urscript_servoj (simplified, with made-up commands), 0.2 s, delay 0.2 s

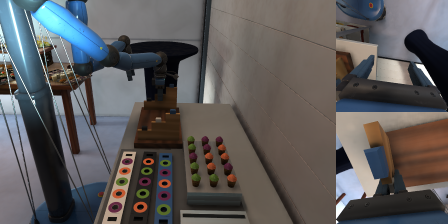R joints -46 41 44 0 -85 -135, 478 200 102, 0 0 -100, 2 -100 0, 17. L joints 53 -9 124 7 -109 -51, 279 441 150, 15 1 -99, 0 100 1, 94. Torso joints 832. Base. Camera 540 -1088 638, -1 90 -44, 100 2 1
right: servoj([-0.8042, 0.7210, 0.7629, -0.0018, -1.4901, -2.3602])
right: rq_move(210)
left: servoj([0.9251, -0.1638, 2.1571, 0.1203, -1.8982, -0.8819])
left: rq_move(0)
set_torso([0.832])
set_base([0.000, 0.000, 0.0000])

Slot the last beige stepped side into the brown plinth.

right: servoj([-0.7969, 0.7525, 0.6405, 0.0088, -1.4130, -2.3692])
right: rq_move(255)
left: servoj([0.9169, -0.1521, 2.1454, 0.1175, -1.9012, -0.8745])
set_torso([0.830])
set_base([0.000, 0.000, 0.0002])
